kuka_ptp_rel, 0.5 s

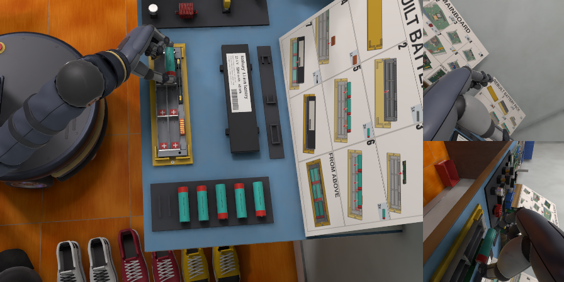R joints 10 25 -7 124 53 -72 -82, 516 -153 47, 76 3 -65, -4 100 0, 40, tips 15 9 125, 15 84 125, 6 45 63, -10 42 56, -22 42 51. L joints 49 42 -40 140 12 -63 145, 503 59 348, 46 -89 7, -89 -45 3, 96, tips 15 12 123, 21 -106 124, 4 -106 125, -13 -107 122, -28 -104 102. Torso joints 604. Base. Camera 538 -544 808, 7 28 -96, 100 -3 7

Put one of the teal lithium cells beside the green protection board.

R: PTP_REL {A1 -1.28, A2 0.28, A3 0.13, A4 -0.30, A5 0.34, A6 1.55, A7 -1.74}
R: GRIP(24.8)
